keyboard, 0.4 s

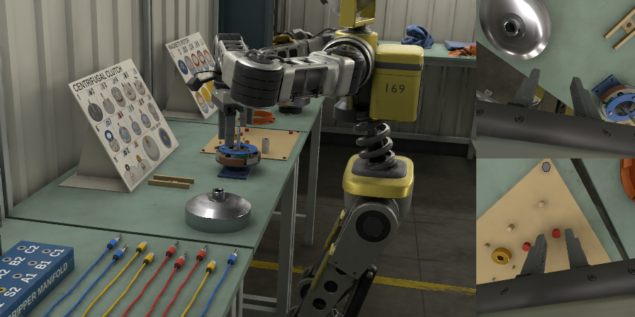R 43 527 2034, -1 100 0, 57 1 82, 28. L -17 400 1393, 0 100 1, -28 -1 96, 46. Base. Camera 560, 1 31 95, 100 -3 0

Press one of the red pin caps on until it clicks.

L> a10 f13 s79
